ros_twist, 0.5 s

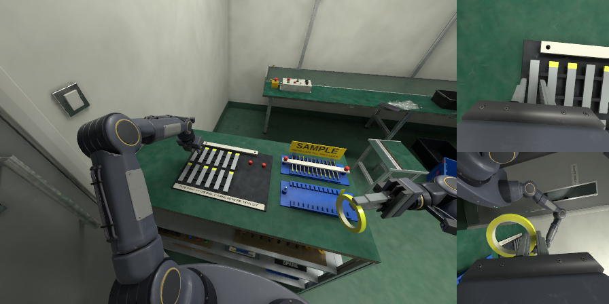R 345 -255 235, -32 94 -10, 6 13 99, 12. L 617 332 38, 34 -1 -94, -3 -100 0, 27. Base. Camera 52 19 636, 69 17 -70, 24 -97 0

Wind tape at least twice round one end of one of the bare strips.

right_twist: {linear: {x: 0.000, y: 0.000, z: 0.000}, angular: {x: 0.00, y: 0.00, z: 0.00}}
right_gripper: {position: 0.000}
left_twist: {linear: {x: 0.002, y: 0.000, z: -0.021}, angular: {x: 0.00, y: 0.00, z: 0.00}}
left_gripper: {position: 0.000}
cmd_vel: {linear: {x: 0.000, y: 0.000}, angular: {z: 0.000}}
